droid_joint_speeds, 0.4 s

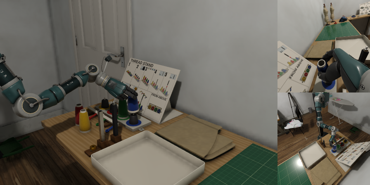R joints 10 24 18 89 -30 -72 121, 516 -581 955, 66 -38 -65, -49 -87 1, 35, tips 15 21 124, 24 69 125, 6 73 125, -10 43 56, -22 42 51. Torso joints 806. Base. Camera -473 -1095 1384, 84 41 -35, 43 -90 -2

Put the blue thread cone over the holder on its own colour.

[0.08, 0.02, 0.00, -0.06, 0.07, -0.08, -0.10, 0.79, 0.000, 0.000, 0.000, 0.000, 0.000, 0.000, 0.000, 0.000, 0.000, 0.000, 0.000, 0.000, 0.000, 0.000, 0.000, 0.000, 0.000, 0.000, 0.000]
